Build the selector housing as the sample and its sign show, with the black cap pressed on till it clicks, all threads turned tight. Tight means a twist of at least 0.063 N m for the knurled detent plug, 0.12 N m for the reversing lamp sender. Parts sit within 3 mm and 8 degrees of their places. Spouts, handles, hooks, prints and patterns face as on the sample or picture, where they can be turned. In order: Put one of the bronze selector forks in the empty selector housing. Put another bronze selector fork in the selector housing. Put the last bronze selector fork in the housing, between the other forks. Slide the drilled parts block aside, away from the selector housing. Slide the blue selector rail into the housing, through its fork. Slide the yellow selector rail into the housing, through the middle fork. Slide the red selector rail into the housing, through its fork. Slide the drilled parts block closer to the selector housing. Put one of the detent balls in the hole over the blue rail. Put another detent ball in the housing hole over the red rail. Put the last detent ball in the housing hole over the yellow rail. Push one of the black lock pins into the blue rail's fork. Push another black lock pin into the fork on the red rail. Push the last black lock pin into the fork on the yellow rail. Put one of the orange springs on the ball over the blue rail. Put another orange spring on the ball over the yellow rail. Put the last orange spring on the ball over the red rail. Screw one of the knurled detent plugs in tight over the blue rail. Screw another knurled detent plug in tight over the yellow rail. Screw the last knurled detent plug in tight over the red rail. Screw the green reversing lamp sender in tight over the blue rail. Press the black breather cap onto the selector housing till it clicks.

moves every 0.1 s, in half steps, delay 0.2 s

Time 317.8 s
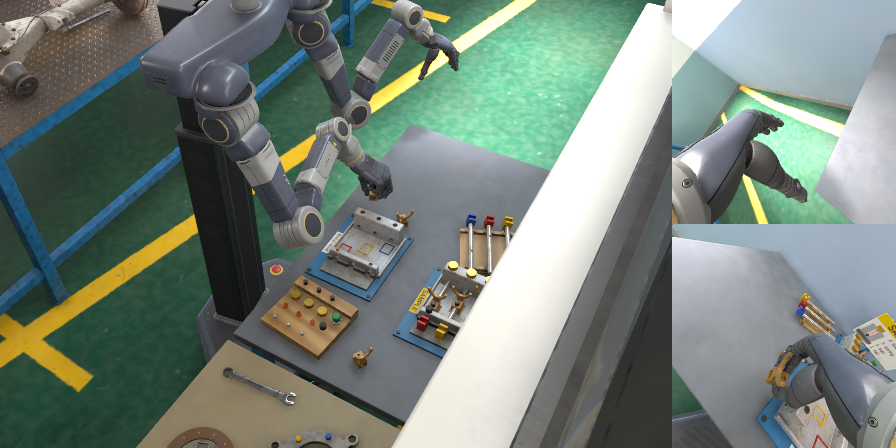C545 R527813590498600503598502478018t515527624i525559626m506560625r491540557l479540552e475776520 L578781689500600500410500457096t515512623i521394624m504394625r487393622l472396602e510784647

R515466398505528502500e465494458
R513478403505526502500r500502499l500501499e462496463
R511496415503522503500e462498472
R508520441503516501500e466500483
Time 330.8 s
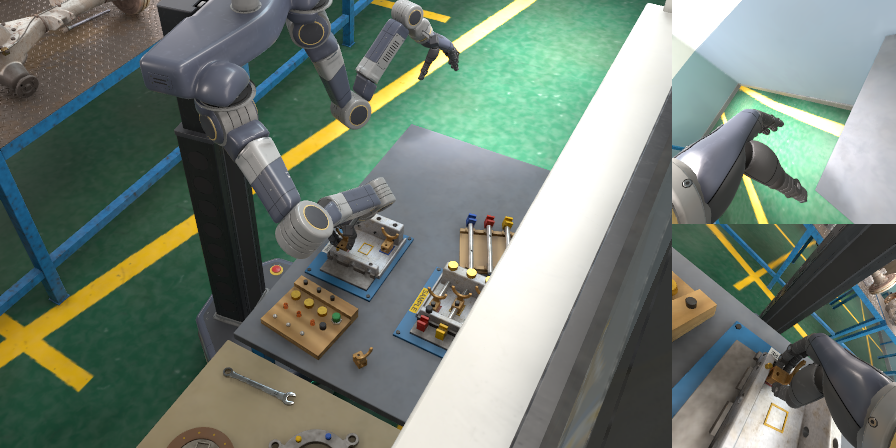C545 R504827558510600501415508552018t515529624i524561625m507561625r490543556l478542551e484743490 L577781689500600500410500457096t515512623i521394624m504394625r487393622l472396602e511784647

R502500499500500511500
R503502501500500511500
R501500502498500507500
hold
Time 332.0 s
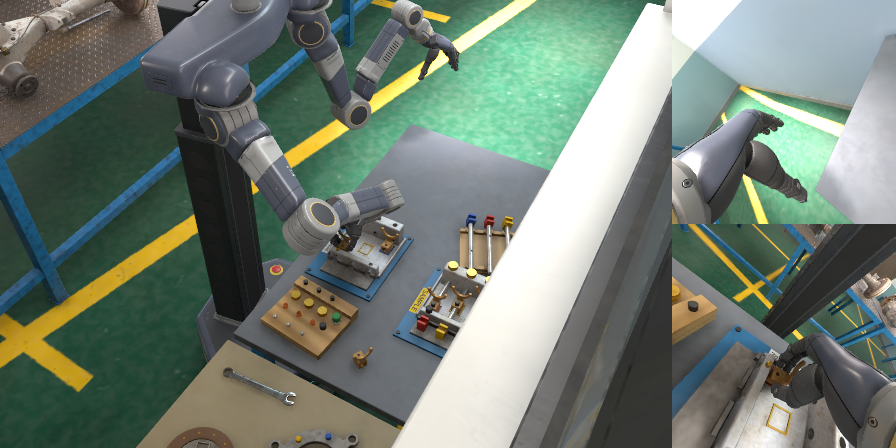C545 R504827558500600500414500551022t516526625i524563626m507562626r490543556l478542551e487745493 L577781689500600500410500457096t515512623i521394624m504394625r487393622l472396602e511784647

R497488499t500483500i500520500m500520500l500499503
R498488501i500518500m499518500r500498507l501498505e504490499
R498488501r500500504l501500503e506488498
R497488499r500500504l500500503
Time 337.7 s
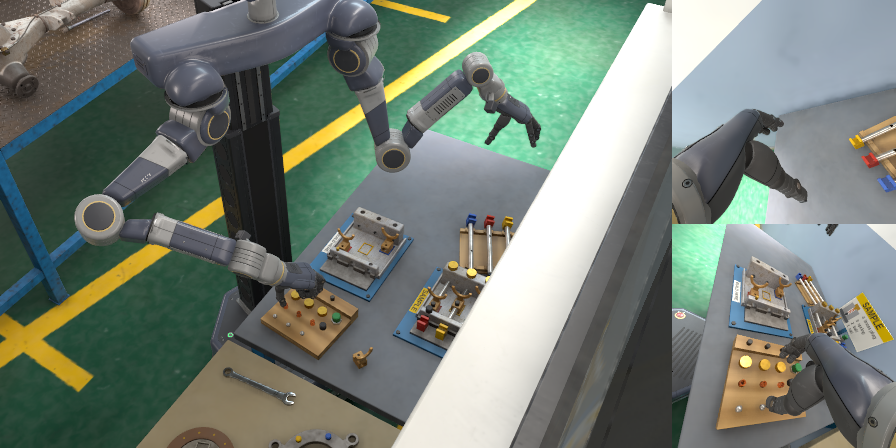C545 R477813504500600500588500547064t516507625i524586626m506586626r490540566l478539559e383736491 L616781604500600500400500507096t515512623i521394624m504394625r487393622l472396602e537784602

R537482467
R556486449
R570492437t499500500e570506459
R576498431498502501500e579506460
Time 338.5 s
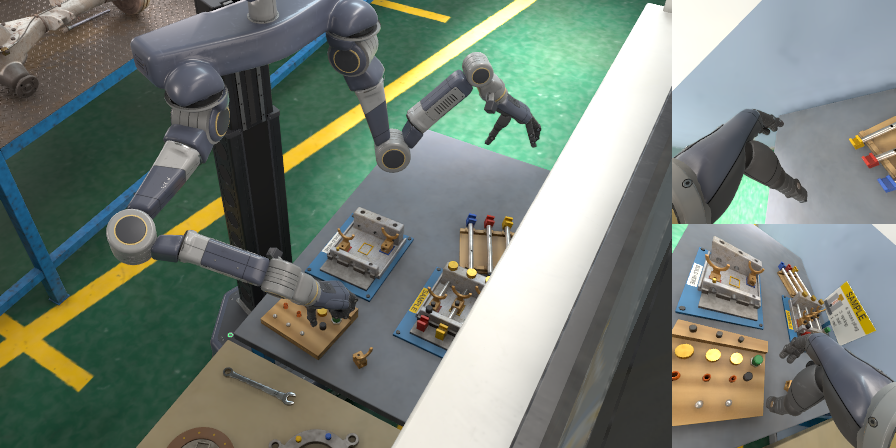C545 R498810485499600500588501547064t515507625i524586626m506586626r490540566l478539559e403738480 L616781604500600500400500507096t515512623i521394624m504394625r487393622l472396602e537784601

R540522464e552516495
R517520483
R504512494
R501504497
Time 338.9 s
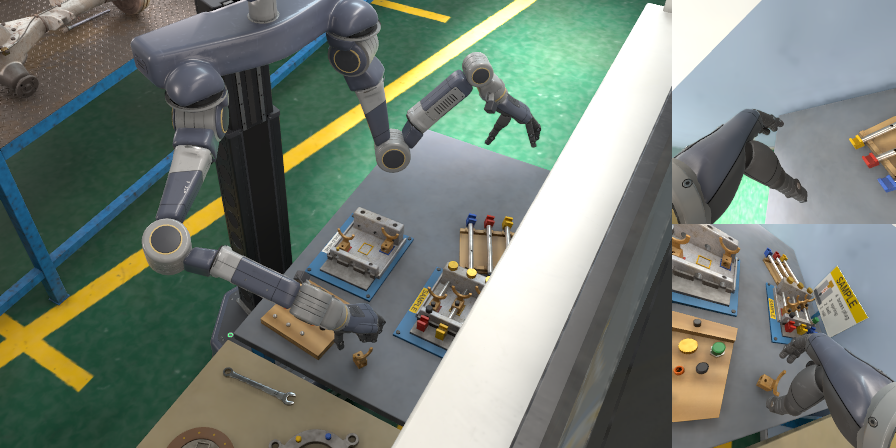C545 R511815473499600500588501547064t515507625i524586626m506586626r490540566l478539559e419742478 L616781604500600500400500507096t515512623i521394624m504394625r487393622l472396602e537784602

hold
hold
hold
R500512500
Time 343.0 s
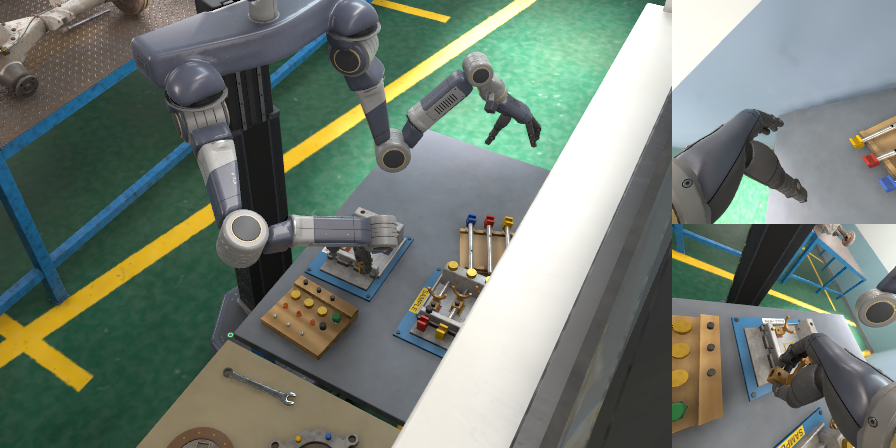C545 R517811528506600496472505596018t514529624i523561625m507561625r490542556l478542551e456739481 L616781605500600500400500507096t515512623i521394624m504394625r487393622l472396602e537784602

R504492584500442496500e577494550
R503500582501444497500e575496557
R502516568499452498500e562504558
R501532553499464498500e545512551
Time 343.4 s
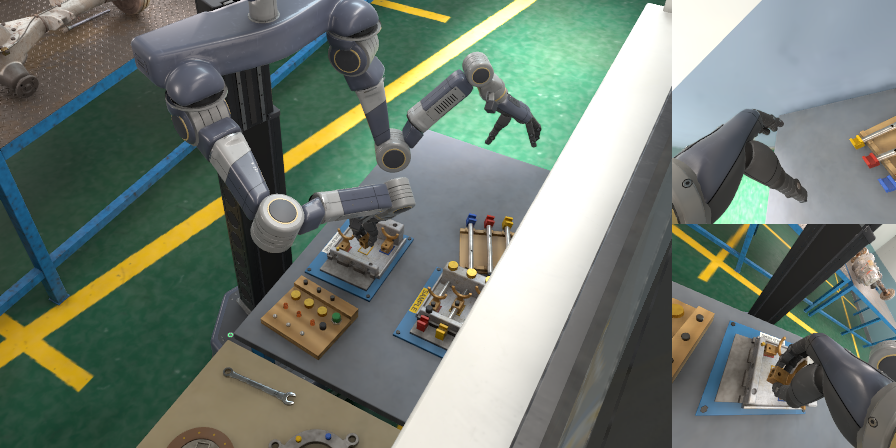C545 R518808547509600499434507574018t514529624i523561625m507561625r490542556l478542551e473737491 L616781605500600500400500507096t515512623i521394624m504394625r487393622l472396602e537784602

R499552530501480497500e523524538
R497562510501492497500e508530527
R496552500e502524516
R497534499500500500500
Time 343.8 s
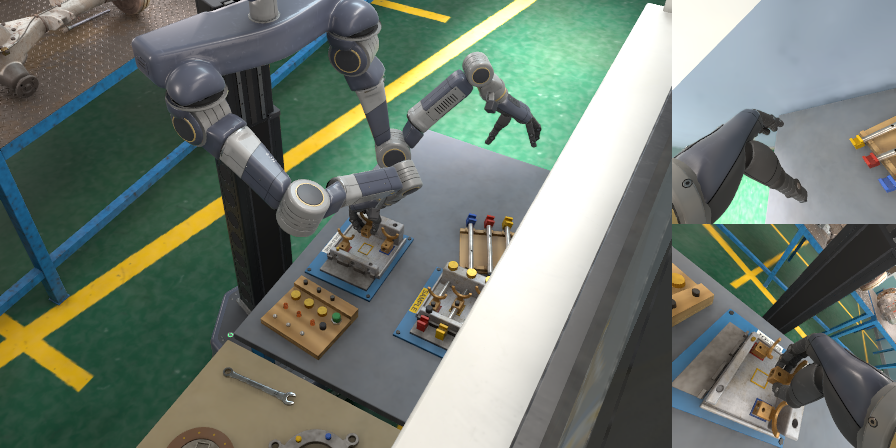C545 R519815559510599501416508553018t514529624i523561625m507561625r490542556l478542551e483740502 L616781605500600500400500507096t515512623i521394624m504394625r487393622l472396602e537784602

R498514501
R498504501
R498500501
hold
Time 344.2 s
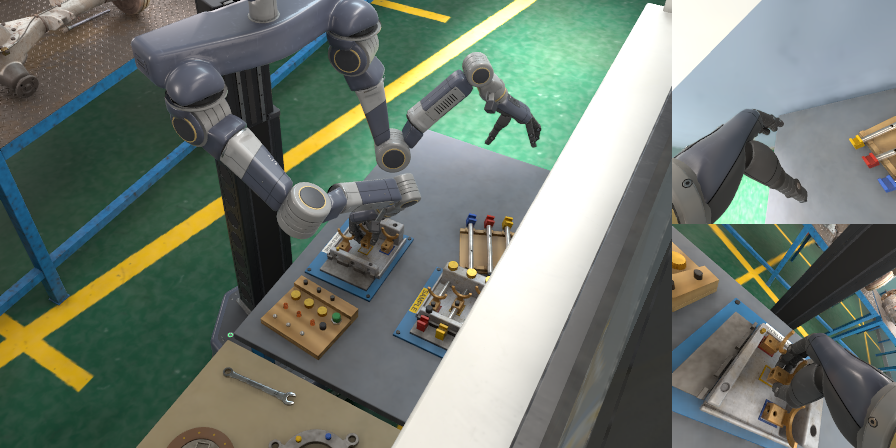C545 R519824559510599502415508552018t514529624i523561625m507561625r490542556l478542551e483744504 L616781605500600500400500507096t515512623i521394624m504394625r487393622l472396602e537784602

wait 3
R496496501t503521493m499489495r500501499
hold
R497496499
hold
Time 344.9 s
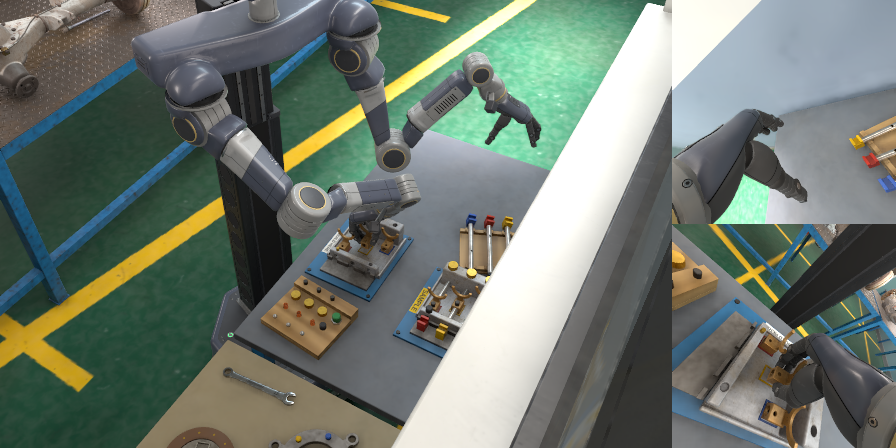C545 R519824559510599502415508552018t514529624i523561625m506561625r490542556l478542551e483744504 L616781605500600500400500507096t515512623i521394624m504394625r487393622l472396602e537784602

hold
R496504500
R495508498
R495508498
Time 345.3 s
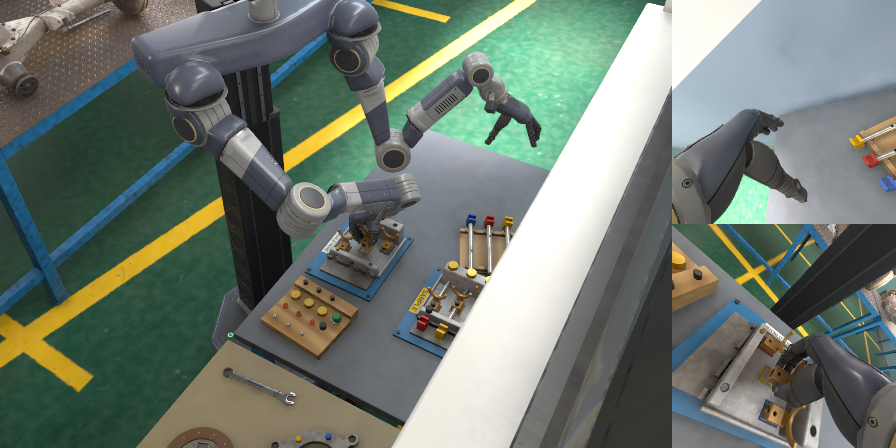C545 R519824558510599502415508552018t515529624i523561625m506561625r490543556l478542551e483744504 L616781605500600500400500507096t515512623i521394624m504394625r487393622l472396602e537784602

R495508498502498499500
R495508498
R497506499
R496504500
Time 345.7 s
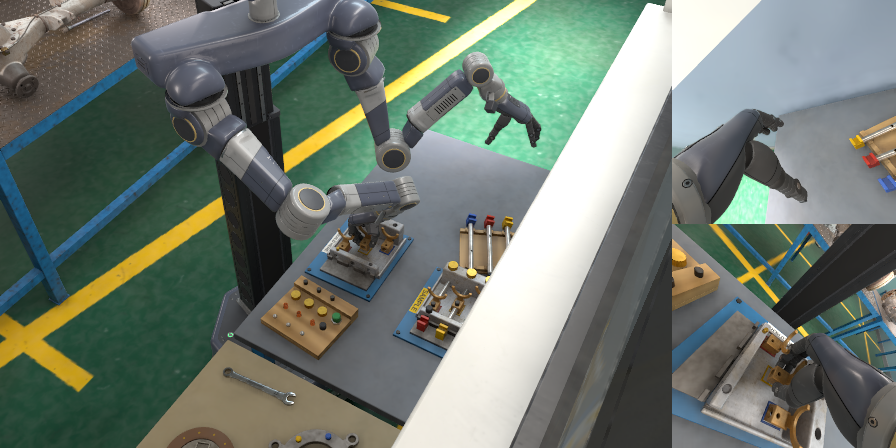C545 R519826558510599503415507552018t515529624i523561625m506561625r490543556l478542551e482745504 L616781605500600500400500507096t515512623i521394624m504394625r487393622l472396602e537784602

hold
R493500498499500503500
R495500498500500504500
R498502501498500507500
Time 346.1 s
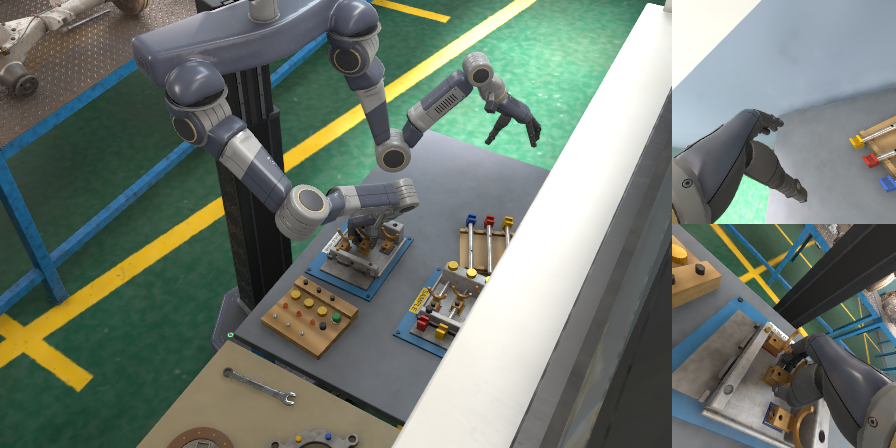C545 R518827558510599503415507552018t515529624i523561625m506561625r490543556l478542551e482745504 L616781605500600500400500507096t515512623i521394624m504394625r487393622l472396602e537784602

R500502500498500511500
R503500501500500511500
R503500501500498506500
hold
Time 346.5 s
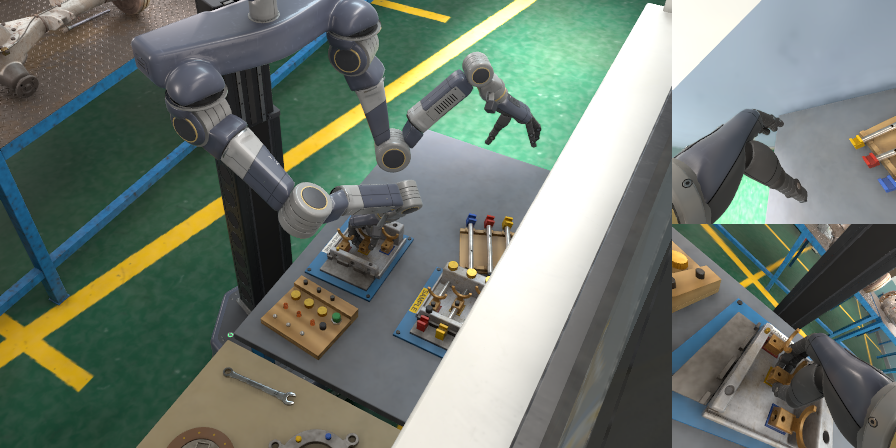C545 R518827558504600501415503552018t515529624i523561625m506561625r490543556l478542551e484746507 L616781605500600500400500507096t515512623i521394624m504394625r487393622l472396602e537784602

R498498501500500500500
hold
hold
R497498499t501511497i500495499m500495498
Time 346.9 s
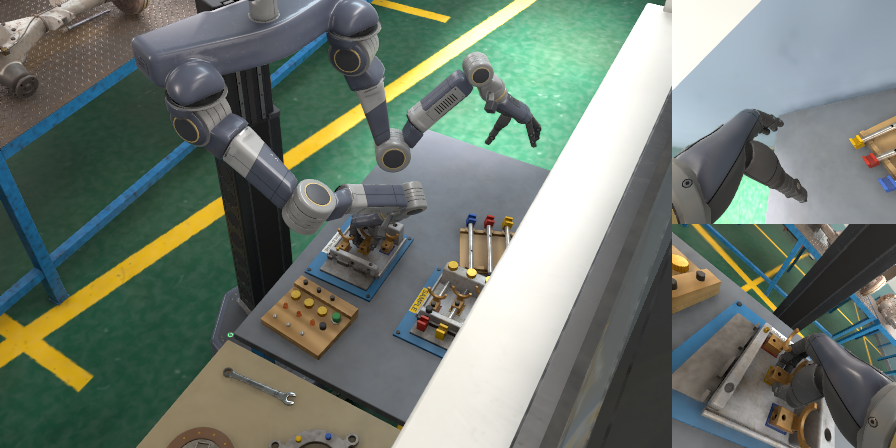C545 R519828558500600501414500551018t515529624i523561625m506561625r490543556l478542551e485746510 L616781605500600500400500507096t515512623i521394624m504394625r487393622l472396602e537784602

Rt499500500i500499500m500499500
Rt500499500i500501500m500501500
R497496499t500498500i499503500m500503500
R498494501t500497500i500504500m500504500
R498492501t500493500i500509500m500509500r500499502l500499501
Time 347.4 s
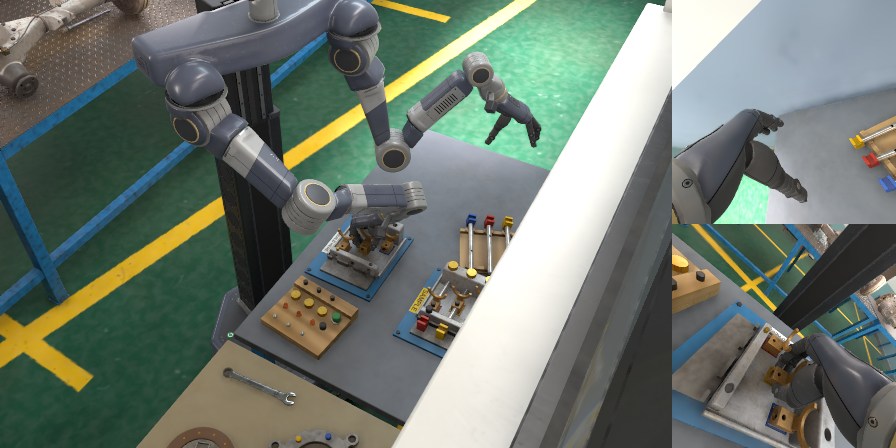C545 R519827558501600501414500552021t515527624i524562626m506562626r490543556l478542551e485746509 L616781605500600500400500507096t515512623i521394624m504394625r487393622l472396602e537784602

R496488501t500486500i500519499m500516500r500498506l501498505
R496488500t500483500i500520500m500519500r500499504l500499503
R497488499r500497504l501498505
R498488501r500499505l500500503
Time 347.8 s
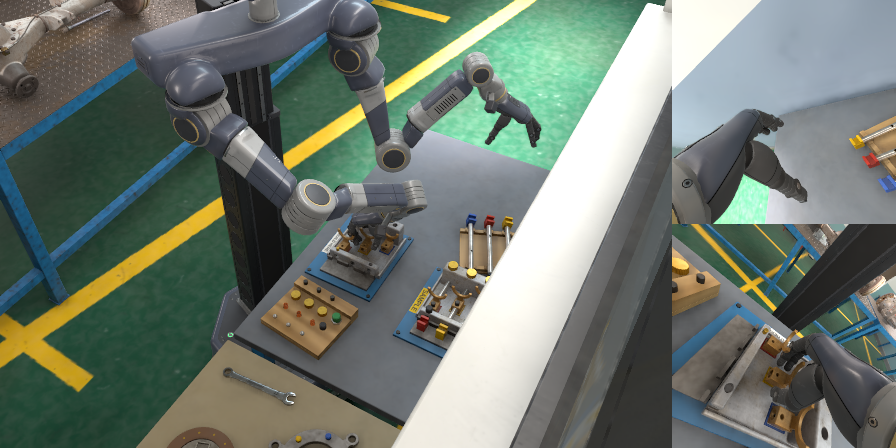C545 R519826558501600501414500552039t515519625i523573625m506572626r490542558l478541552e485746509 L616781605500600500400500507096t515512623i521394624m504394625r487393622l472396602e537784602

R498488501
R498488501t501500500r500501503l500500502
R496482501e505486496
R496474501r500500501
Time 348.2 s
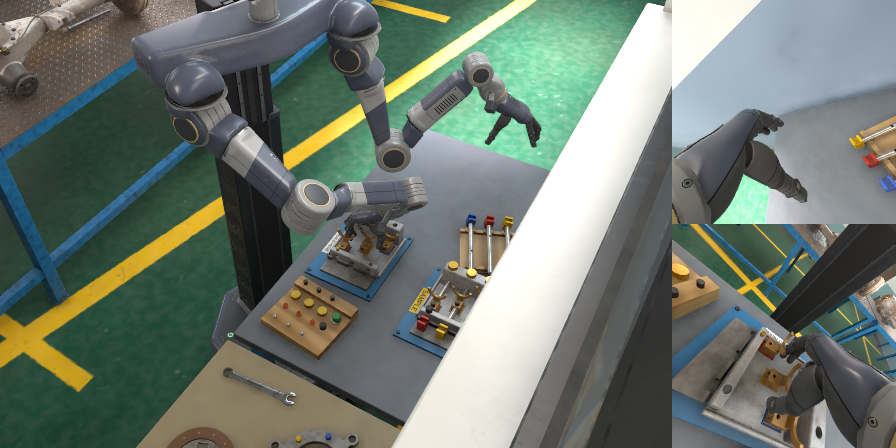C545 R519823558501600501414500552065t514507624i523587626m506586626r490540564l478540557e485745508 L616781605500600500400500507096t515512623i521394624m504394625r487393622l472396602e537784602

R498466501l501500501
R497460499500502500500t500504500i500497500m500496500l501499501
R492460490500512500500t500511500i500489500m500489500
R483466478500524500500i500489500m500493500
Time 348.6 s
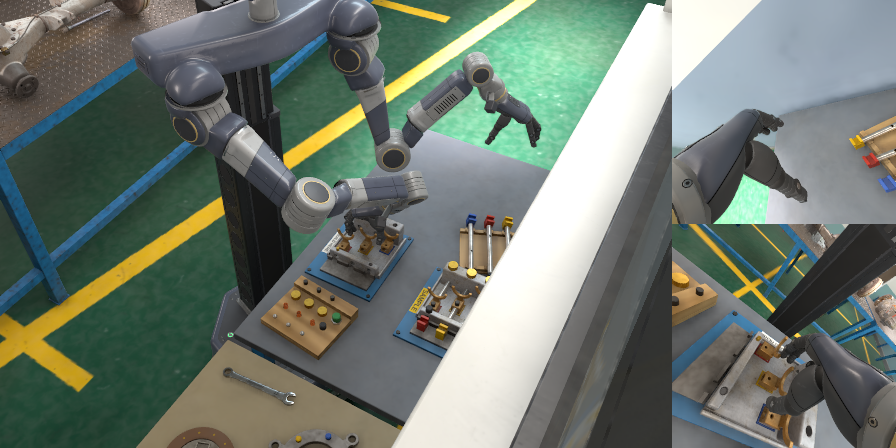C545 R519818558501600501414500551064t515507624i523587626m506586626r490540566l478540559e485742506 L616781605500600500400500507096t515512623i521394624m504394625r487393622l472396602e537784602

R475476462500542500500t500504500i500495500m500494500e446494437
R466486449500558500500t500503500i500497500e420500423
R460494440500568500500t500503499i500497499m500496499e398506423
R460498440501570502500t500502500i500498500m500499500e387510434
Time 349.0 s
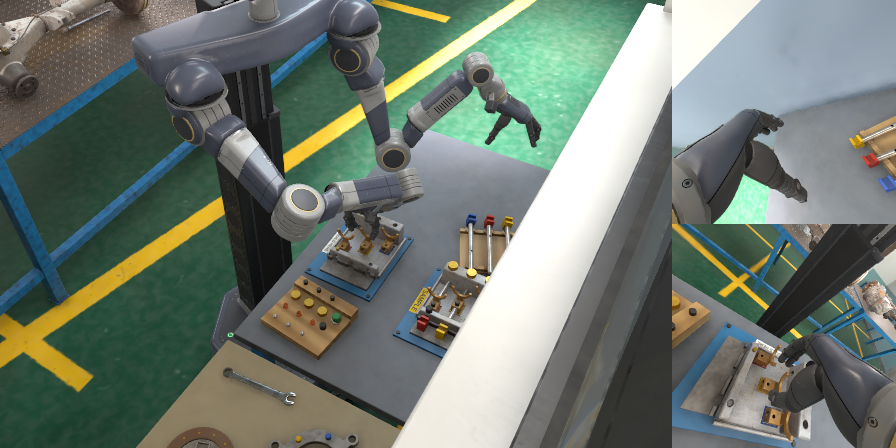C545 R516811553501600501425500566045t515517625i523576626m506577626r490540566l479539559e478739496 L616781605500600500400500507096t515512623i521394624m504394625r487393622l472396602e537784602

R460502440501570502500t500505499i500497499m500497499e384510448
R460504440500570500500t499500500i500501500m500501500e377508459
R458504441498570501500e375506470
R460506438498570501500e378504482
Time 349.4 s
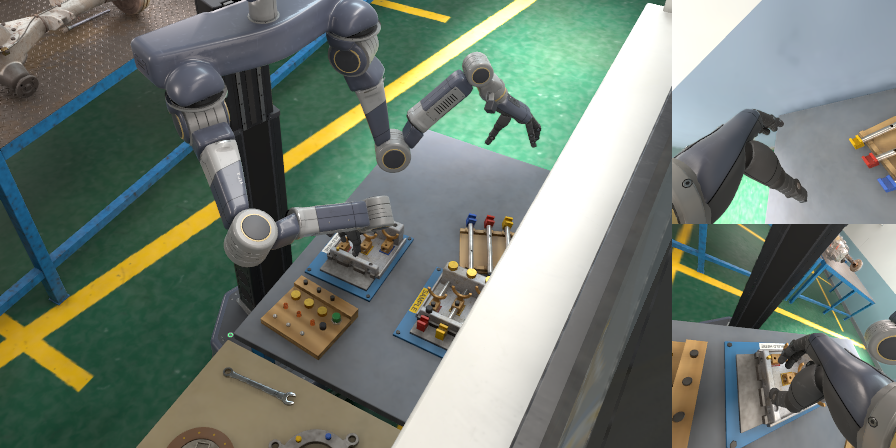C545 R507811538501600501475500597038t515521624i523573625m506573625r490540566l479539559e447741479 L616781605500600500400500507096t515512623i521394624m504394625r487393622l472396602e537784602

R461508438500570500500e378500493
R460512440500568500500t500499500e384500505
R462518446500564500500e396502514
R467524453500556500500e413506520
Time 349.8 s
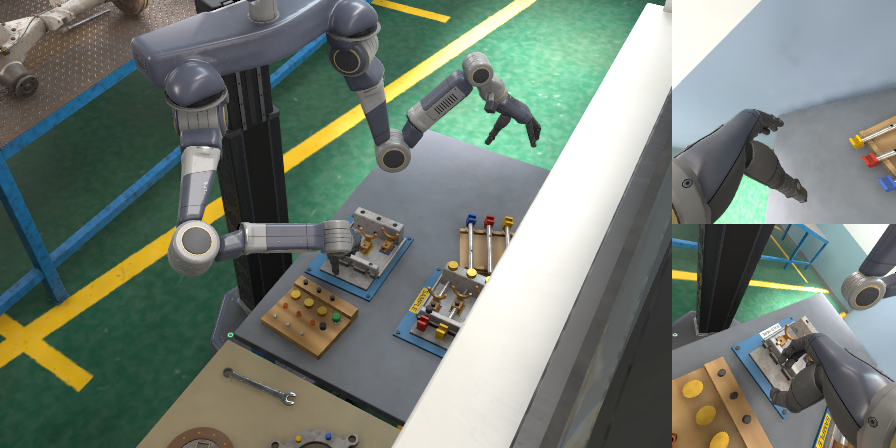C545 R499812527501600500522500598041t515520624i523575625m506575625r490540566l479539559e427742477 L616781605500600500400500507096t515512623i521394624m504394625r487393622l472396602e537784602

R479524467500538500500e446506516
R489520483500520500500e476508511
R495514493
R497506499498502501500
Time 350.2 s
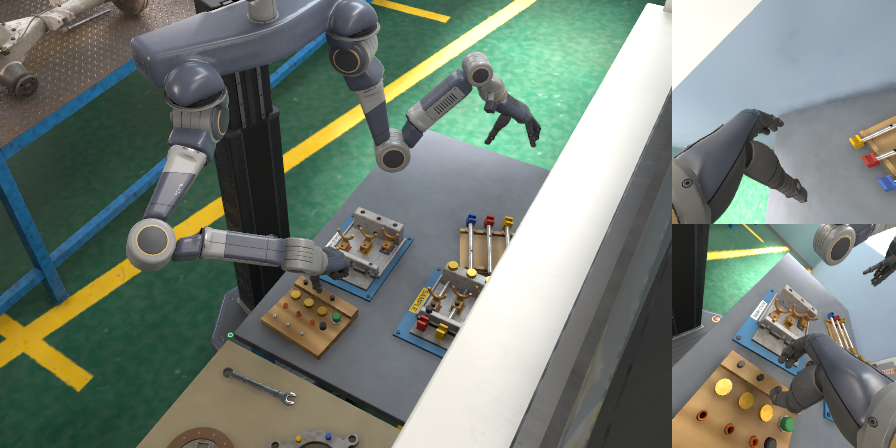C545 R493817517501600500559500581041t515519624i523575625m506575625r490540566l479539559e408743481 L615781605500600500400500507096t515512623i521394624m504394625r487393622l472396602e537784602

hold
R498498501500500500500
hold
hold
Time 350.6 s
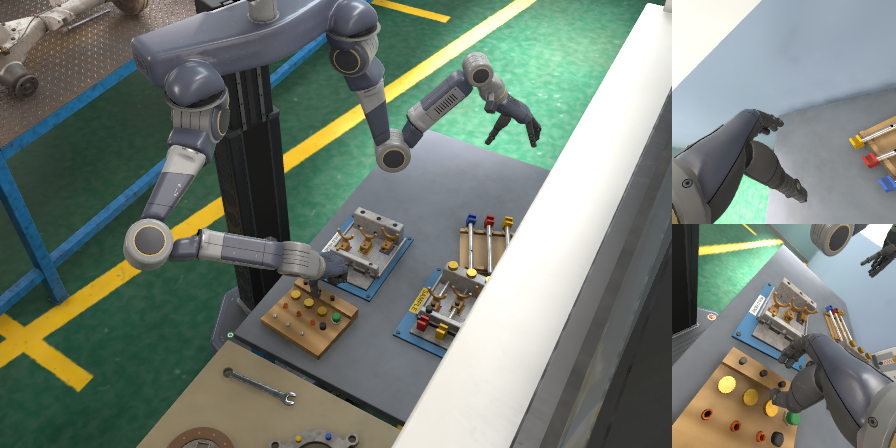C545 R492819516500600499562500579041t515519624i523575625m506575625r490540566l479539559e407743481 L616781604500600500400500507096t515512623i521394624m504394625r487393622l472396602e537784601

hold
hold
R501500502
hold
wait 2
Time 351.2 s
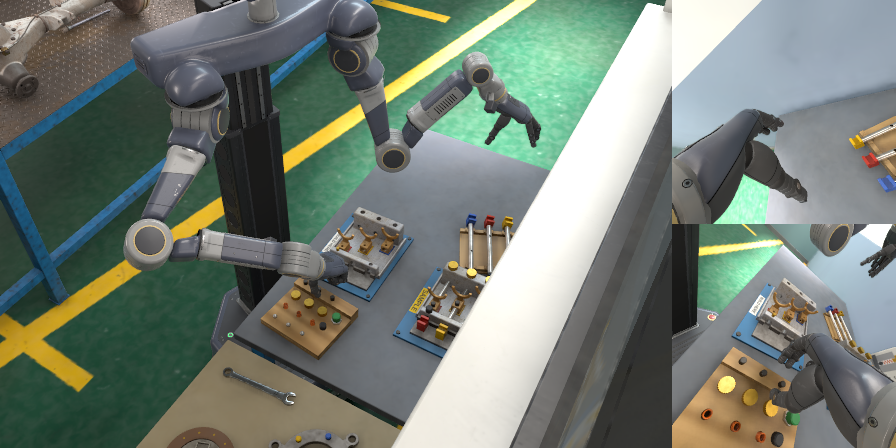C545 R492819516500600500562500579041t515519624i523575625m506575625r490540566l479539559e407743481 L616781605500600500400500507096t515512623i521394624m504394625r487393622l472396602e537784602

R499512503
R499522503
R499528503
R496530501
R497528503
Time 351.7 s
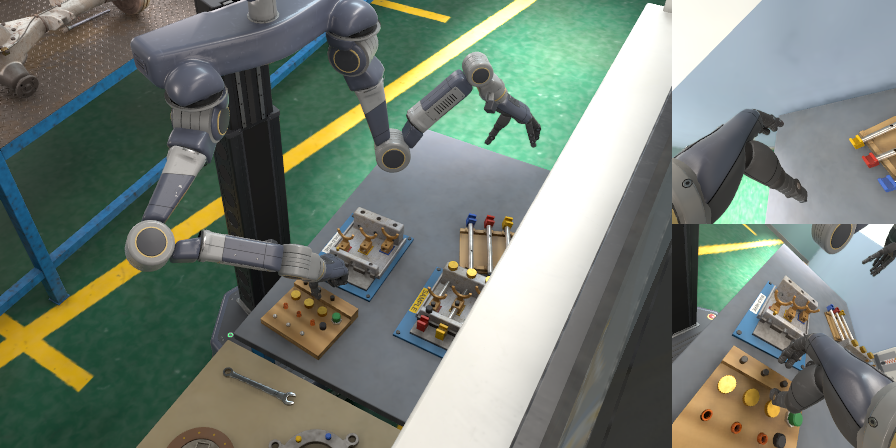C545 R493821516500600500562500579041t515519624i523575625m506575625r490540566l479539559e407745482 L616781605500600500400500507096t515512623i521394624m504394625r487393622l472396602e537784602

R498522501
R500512500
hold
hold
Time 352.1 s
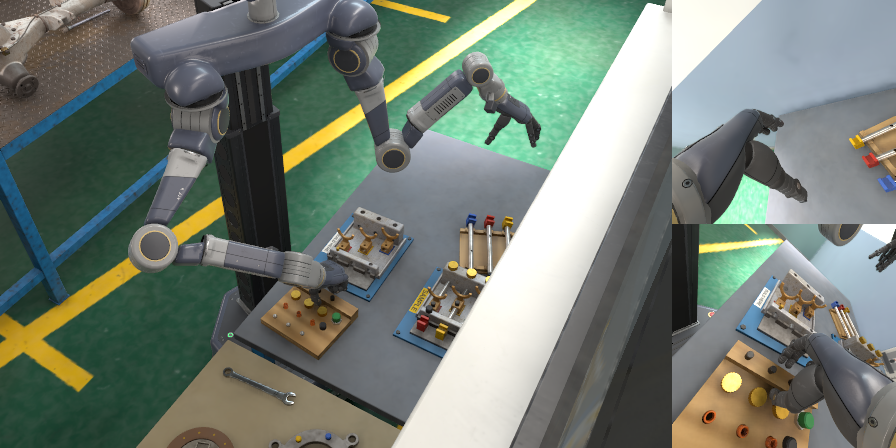C545 R492827516500600500562500579041t515519624i523575625m506575625r490540566l479539559e408749484 L616781605500600500400500507096t515512623i521394624m504394625r487393622l472396602e537784602

Rt500504500i500497500m500496500
Ri500496500m500495500
Rt500504500i500496500m500495500
Rt500503500i500496500m500495500
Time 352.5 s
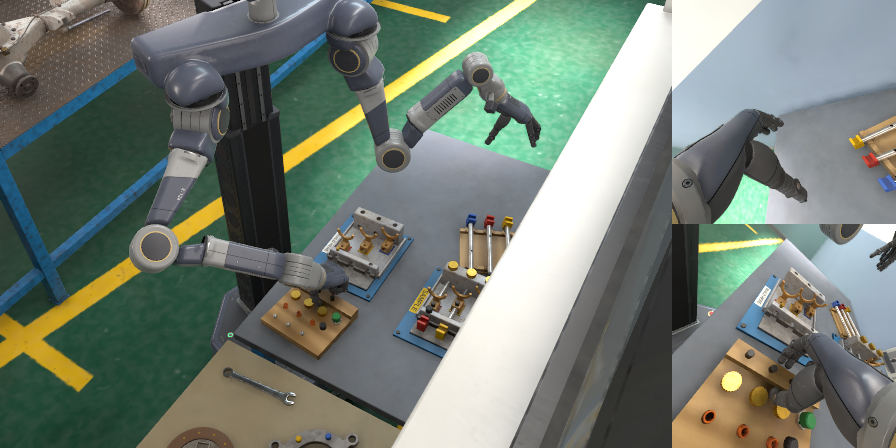C545 R493828516500600500562500579038t515521624i523573625m506573625r490540566l479539559e408749484 L616781605500600500400500507096t515512623i521394624m504394625r487393622l472396602e537784602

Rt500503500i500496500m500495500
Rt500503500i500496500m500495500
Rt500503500i500496500m500501500
Rt500499500i500499500
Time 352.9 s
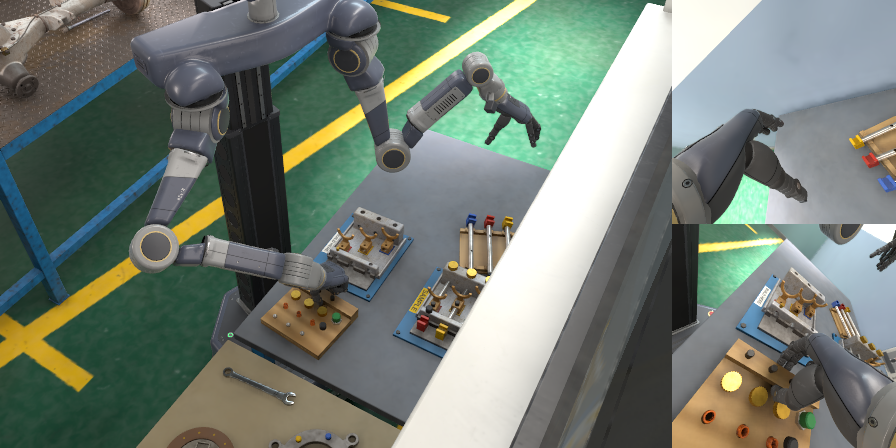C545 R493828516500600500562500579029t515524624i523568625m506567626r490540566l479539559e408749484 L616781605500600500400500507096t515512623i521394624m504394625r487393622l472396602e537784602

Rt501512497i500495498m500493497r500500499l500500499
Rt503526492i499489497m499486495r500500497l500500498
Rt504535486i498483494m499481492l501500497
R501498497500498500500m499482493r500500497
R506498493i498483494r500500497l501501497
R513498484m499482493r500500497
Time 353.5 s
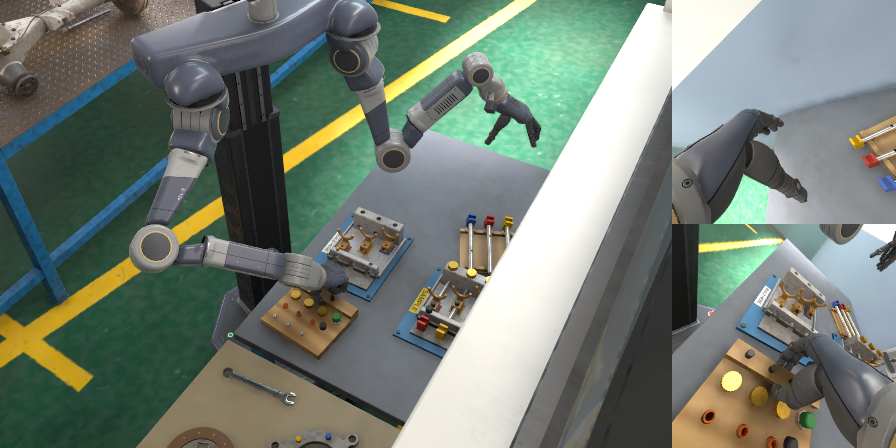C545 R493828516500600500562500579025t515527624i524566625m506566625r490540564l479539557e408749484 L616781605500600500400500507096t515512623i521394624m504394625r487393622l472396602e537784602

R521498477500498500500r500500497l500500498e523498493
R528500468r500501497l500500498e533498490
R536500461500496500500e538502492
R538498458e540504493
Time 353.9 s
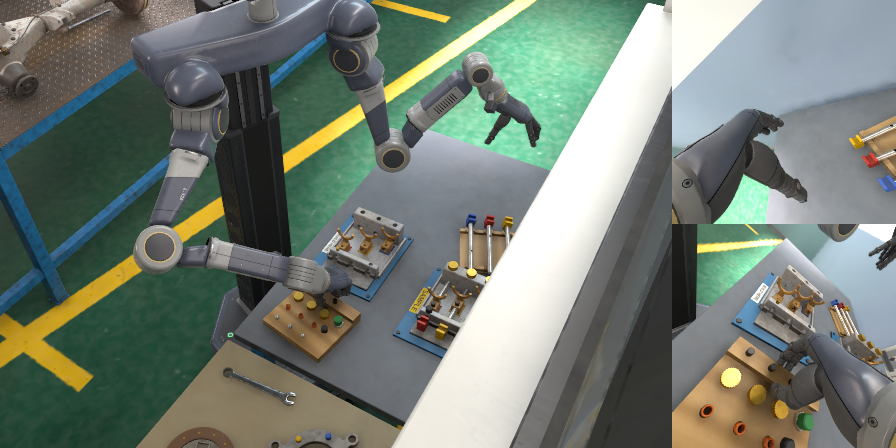C545 R496828512500600500560500580024t517527624i524566625m506565625r490540560l479540554e413749482 L616781605500600500400500507096t515512623i521394624m504394625r487393622l472396602e537784602

R539498457499496498500t499534486i497482494m500484493r500501498l500501498e543502495
R539498457499496498500e545502496
R540500459500496500500e548500497
R539500462t497534486r499501499l500501499e550500496
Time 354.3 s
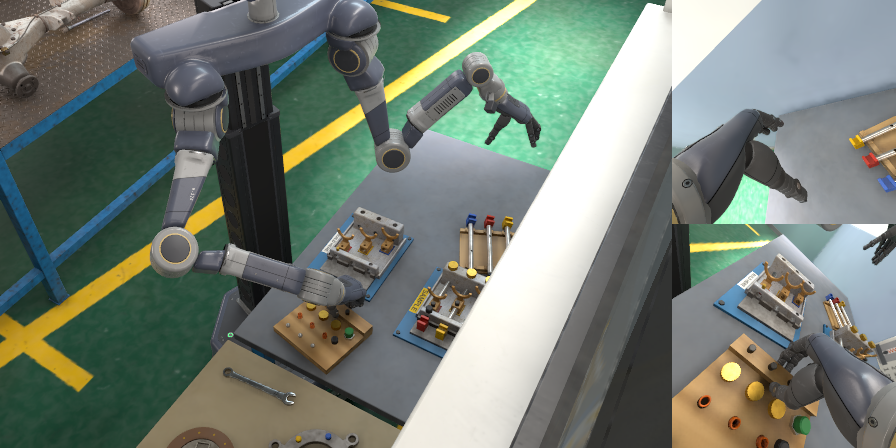C545 R504828504500600500558500581024t519527624i523567625m506565625r490541558l479540552e420749481 L616781605500600500400500507096t515512623i521394624m504394625r487393622l472396602e537784602

R541498461e551500498
R543498462e554500501
R546500463499498498500e559498503
R545500466t496534486i499482494r500501500
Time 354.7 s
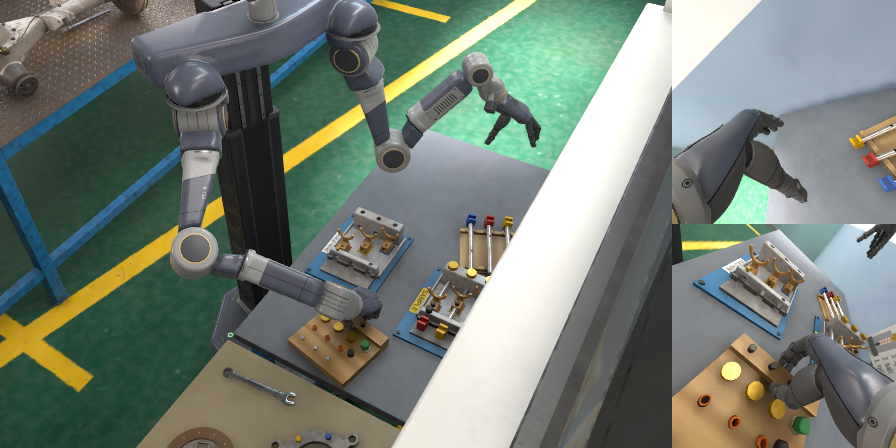C545 R513828495500600500557500582024t519527624i523567625m506565625r490542556l478541551e430749481 L616781605500600500400500507096t515512623i521394624m504394625r487393622l472396602e537784601

R541500467
R535500474
R528500479
R518500485
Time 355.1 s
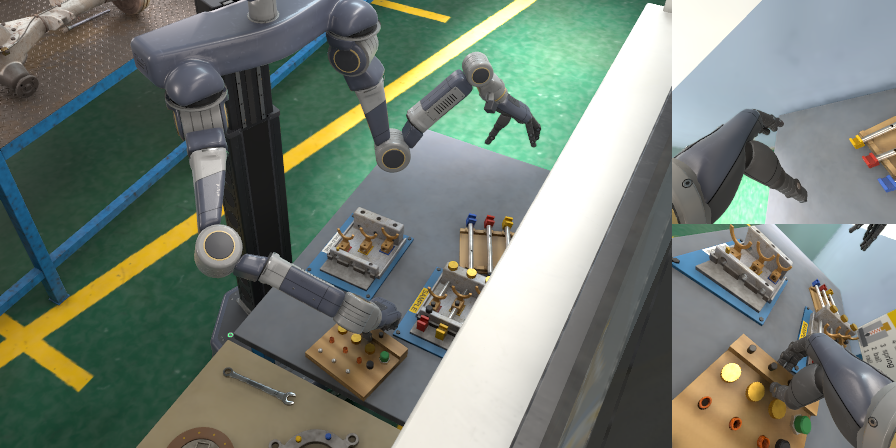C545 R523828487500600500557500582024t518527624i523567625m506565625r490543556l478542551e442749482 L616781605500600500400500507096t515512623i521394624m504394625r487393622l472396602e537784602

R509500490
R503500497
Rt496533486
R500500500
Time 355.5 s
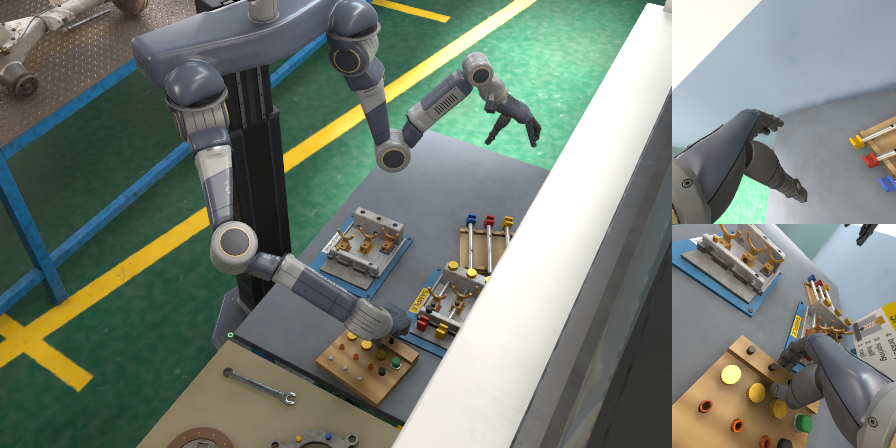C545 R527828483500600500557500582024t517527624i524567625m506565625r490543556l478542551e448749483 L616781605500600500400500507096t515512623i521394624m504394625r487393622l472396602e537784602

hold
hold
hold
R498498501t497518495i499491498m500492497
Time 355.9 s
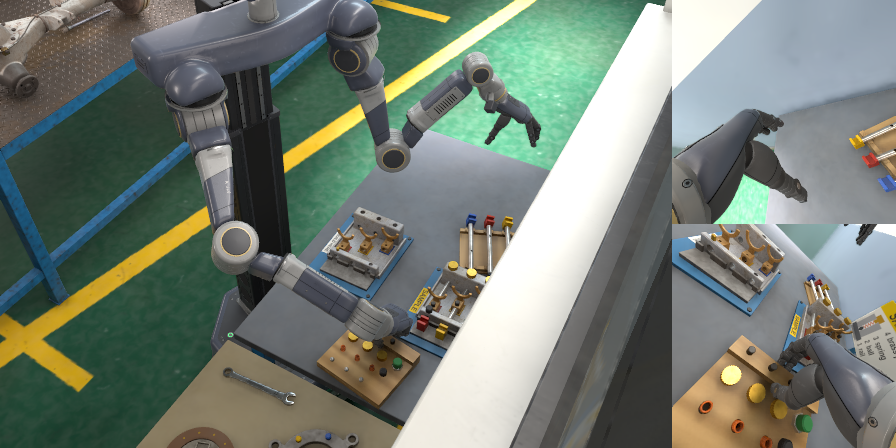C545 R528828483500600500557500582024t517527624i524567625m506565625r490543556l478542551e449749483 L616781605500600500400500507096t515512623i521394624m504394625r487393622l472396602e537784602

Rt501500500i500499500m500499500
R496498501t500498500i500501500m500501500
R496496501t500498500i500503500m500502500
R496486501t499497500i500504500m500503500
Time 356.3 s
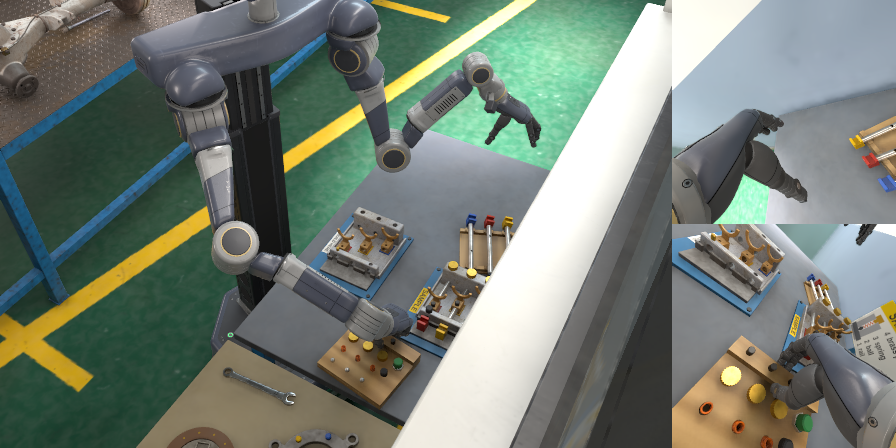C545 R528828483500600500557500582027t517525624i524567625m506566626r490543556l478542551e449749483 L616781605500600500400500507096t515512623i521394624m504394625r487393622l472396602e537784602

R496474501t499492500i500508500m500508500r500499502l500499501
R498462501t499493500i500506500m500508500r500499504l501498505e495478487
R498450501t499496500i500503500l500499504
R498430501r500499506l501498504
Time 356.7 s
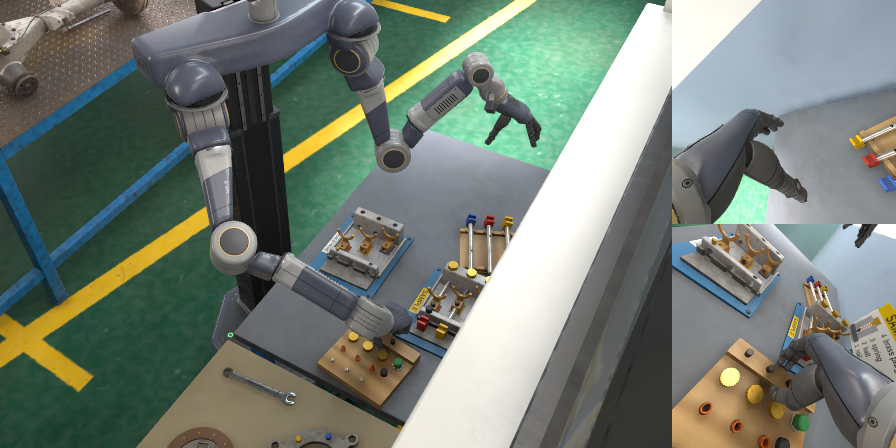C545 R528825483500600500557500582036t516521624i524572625m506570626r490542557l478541551e448747482 L616781605500600500400500507096t515512623i521394624m504394625r487393622l472396602e537784602

R498414501r500499505l501499504
R496410501501502502500r500499505l501500504e484454480
R489414498500506500500r500500502e477454479
R470426490500522500500r500500501e445462480
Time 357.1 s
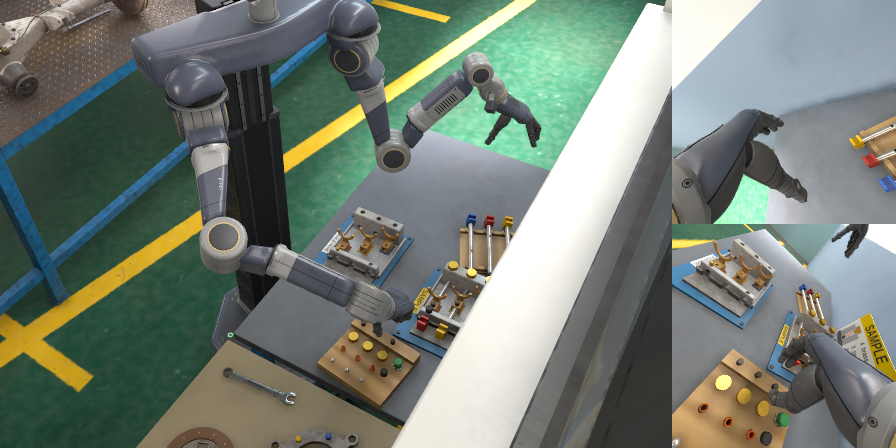C545 R528811483500600500557500582044t516517624i524576625m506576626r490541563l479539557e444741478 L616781605500600500400500507096t515512623i521394624m504394625r487393622l472396602e537784602

R447438479502540499500l500500501e413472484
R425452471502554499500e386474492
R413464467500564500500e371474504
R407472464500570500500e373472516
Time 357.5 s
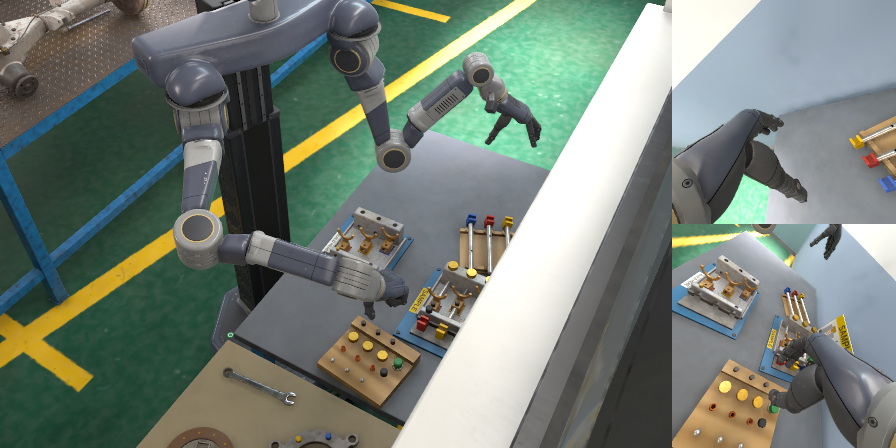C545 R522794481500600500569500572044t516517624i524576625m506576626r490541566l479539559e431732474 L616781605500600500400500507096t515512623i521394624m504394625r487393622l472396602e537784602

R406478467502572499500e380464526
R408480466502572499500e391458535
R408482466500570500500e406450540
R407482464501570502500e416440543
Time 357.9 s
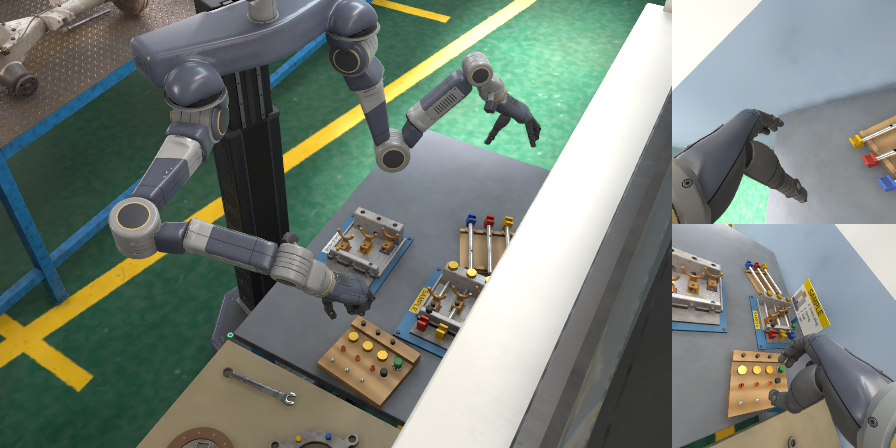C545 R502788473500600500596500529044t516517624i524576625m506576626r490541566l479539560e403725477 L615781605500600500400500507096t515512623i521394624m504394625r487393622l472396602e537784602

R407482464503572501500e430442546
R409482464500572500500e435446550
R410482466500572500500e444454551
R408482466502572499500 L499500503
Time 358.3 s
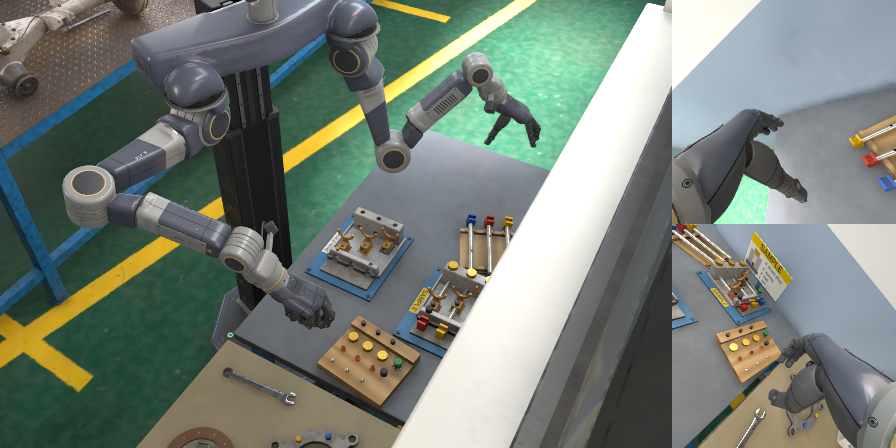C545 R482784465500600500597500475044t516517624i524576625m506576626r490541566l479539560e383713487 L616781604500600500400500507096t515512623i521394624m504394625r487393622l472396602e537784601

R407482464500572500500
R409484464500572500500
R410488466501570502500
R416492465501566502500e481506524
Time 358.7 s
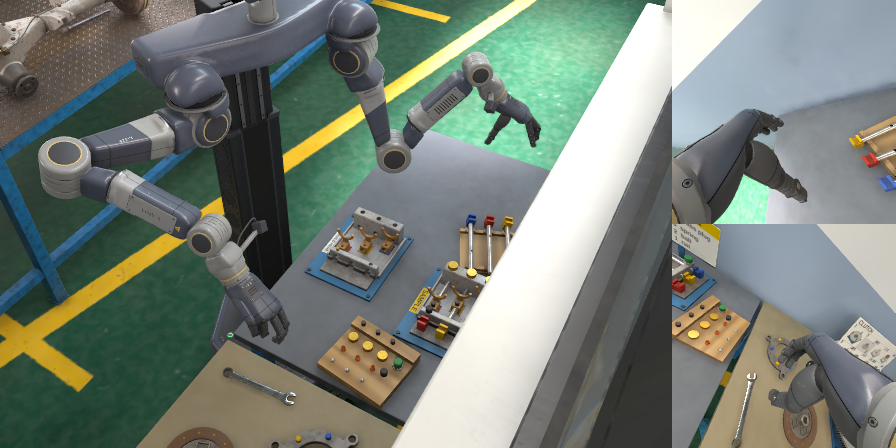C545 R462780457500600500570500429044t516517624i524576625m506576626r490541566l479539560e371706499 L616781605500600500400500507096t515512623i521394624m504394625r487393622l472396602e538784601

R427498470500560500500e486508518
R448508481500542500500e491508510
R471512492500522500500e497512503
R488508496501508502500
